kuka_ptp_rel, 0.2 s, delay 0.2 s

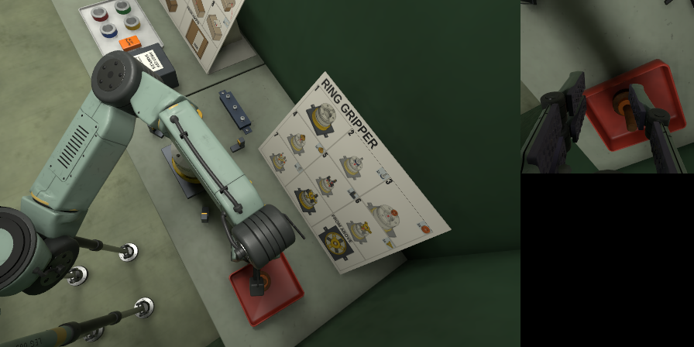R joints -39 111 74 114 -116 -95 -146, 603 -159 119, 0 1 -100, 92 -39 0, 44. Torso joints 613. Base. Camera 537 -190 760, 24 27 -93, 90 -42 11

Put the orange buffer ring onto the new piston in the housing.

PTP_REL {A1 3.42, A2 0.02, A3 1.30, A4 -1.95, A5 0.56, A6 0.31, A7 -1.14}
